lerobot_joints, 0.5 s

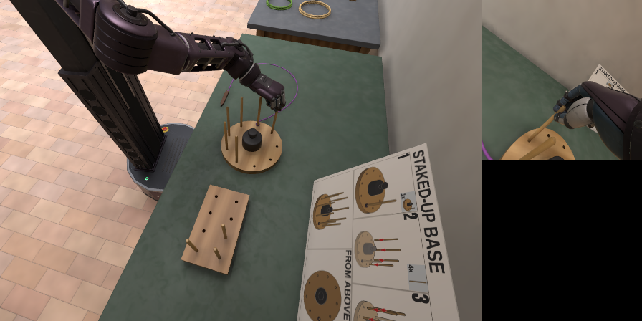R joints 73 44 -108 95 13 -60 107, 583 -210 140, 27 -4 -96, 92 -30 27, 0, tips 12 36 104, 21 49 106, 5 43 104, -9 34 51, -18 34 47. Torso joints 781. Base. Camera 529 -703 628, -5 51 -86, 99 11 1
{"j1.pos": 73.0, "j2.pos": 44.5, "j3.pos": -107.7, "j4.pos": 95.2, "j5.pos": 13.0, "j6.pos": -60.5, "j7.pos": 106.6, "grip.pos": 0, "thumb_x.pos": 12.1, "thumb_y.pos": 36.4, "thumb_z.pos": 103.9, "index_x.pos": 20.6, "index_y.pos": 48.9, "index_z.pos": 105.9, "middle_x.pos": 5.4, "middle_y.pos": 42.5, "middle_z.pos": 104.1, "ring_x.pos": -8.8, "ring_y.pos": 34.1, "ring_z.pos": 51.4, "little_x.pos": -17.9, "little_y.pos": 33.6, "little_z.pos": 46.6, "t1.pos": 780.7, "forward.pos": 0.0, "left.pos": 0.0, "turn_left.pos": 0.0}

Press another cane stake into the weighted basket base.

{"j1.pos": 73.3, "j2.pos": 44.6, "j3.pos": -107.4, "j4.pos": 95.5, "j5.pos": 13.4, "j6.pos": -60.7, "j7.pos": 106.1, "grip.pos": 0, "thumb_x.pos": 12.5, "thumb_y.pos": 37.4, "thumb_z.pos": 103.6, "index_x.pos": 20.0, "index_y.pos": 48.1, "index_z.pos": 105.4, "middle_x.pos": 5.5, "middle_y.pos": 42.6, "middle_z.pos": 104.3, "ring_x.pos": -8.9, "ring_y.pos": 34.1, "ring_z.pos": 51.1, "little_x.pos": -17.5, "little_y.pos": 33.7, "little_z.pos": 46.7, "t1.pos": 780.6, "forward.pos": -0.1, "left.pos": -0.1, "turn_left.pos": 0.0}
